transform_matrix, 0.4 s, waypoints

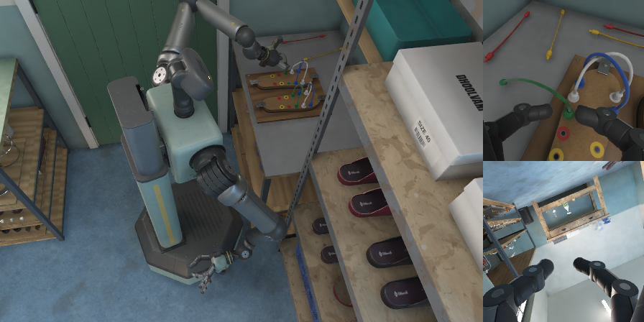R -79 -311 413, -99 9 -7, -11 -95 30, 22, tips 0 -21 145, 23 103 129, 0 19 147, -23 103 129. L 607 260 886, 78 10 -62, 10 -99 -3, 22, tips 0 21 129, 23 -102 130, 0 -19 131, -23 -102 130. Base. Camera -166 -825 2089, 26 47 -84, 91 -42 4
right matrix: 0.039 -0.111 -0.993 -0.079 -0.306 -0.947 0.094 -0.311 -0.951 0.300 -0.071 0.413; gripper: 0.022; thumb: 0.000 -0.021 0.145; index: 0.023 0.103 0.129; middle: 0.000 0.019 0.147; ring: -0.023 0.103 0.129
left matrix: 0.617 0.104 0.780 0.607 0.043 -0.994 0.099 0.260 0.785 -0.027 -0.618 0.886; gripper: 0.022; thumb: 0.000 0.021 0.129; index: 0.023 -0.102 0.130; middle: 0.000 -0.019 0.131; ring: -0.023 -0.102 0.130
base: 0.000 0.000 0.000

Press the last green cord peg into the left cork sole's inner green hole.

right matrix: 0.039 -0.110 -0.993 -0.078 -0.306 -0.948 0.093 -0.311 -0.951 0.300 -0.071 0.413; middle: 0.000 0.019 0.146
left matrix: 0.912 -0.052 0.406 0.595 -0.021 -0.997 -0.080 0.269 0.409 0.064 -0.910 0.937; gripper: 0.020; thumb: 0.000 0.020 0.129; index: 0.023 -0.103 0.129; middle: 0.000 -0.018 0.131; ring: -0.023 -0.103 0.129
